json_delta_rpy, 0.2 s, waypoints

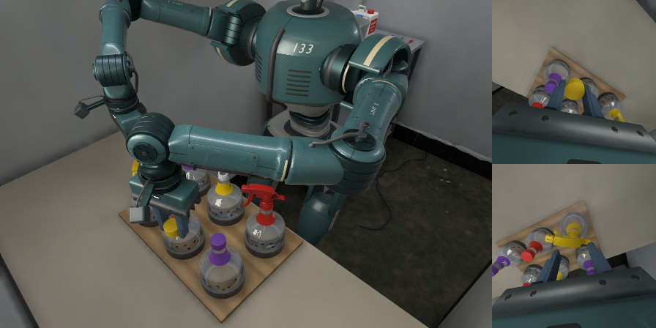R 471 -160 247, 0 -1 -100, -18 -98 1, 52. L 548 106 250, 0 0 -100, 35 -94 0, 32. Base. Camera 730 486 748, -53 -54 -65, -70 71 -1

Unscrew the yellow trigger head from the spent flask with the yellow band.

{"right": {"position": {"x": 0.1, "y": 0.2, "z": -0.2}, "rotation": {"roll": 0.4, "pitch": -0.2, "yaw": -54.1}}, "left": {"position": {"x": 0.0, "y": -0.5, "z": 0.1}, "grip": 0.00}, "base": {"forward": 0.2, "left": -0.1, "turn_left": 0.0}}
